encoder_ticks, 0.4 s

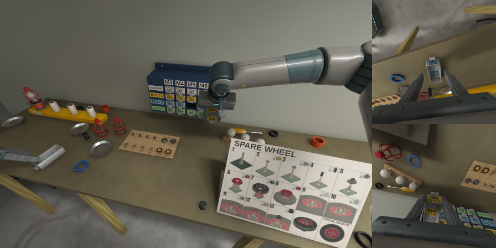R joints 108 34 -107 113 -105 78 -87, 655 -165 211, 43 -9 -90, 21 98 0, 51. L joints 82 82 -96 77 112 -52 -41, 607 661 78, 45 -23 -86, 45 89 0, 68. Torso joints 734. Base. Head -5 40. Camera 140 -4 619, 76 -6 -65, -8 -100 0
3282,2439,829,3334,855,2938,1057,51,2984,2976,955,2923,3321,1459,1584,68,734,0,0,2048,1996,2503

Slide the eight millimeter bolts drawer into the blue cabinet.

3282,2439,828,3335,854,2938,1058,40,2983,2975,943,2917,3328,1470,1574,68,734,0,0,2048,1996,2503
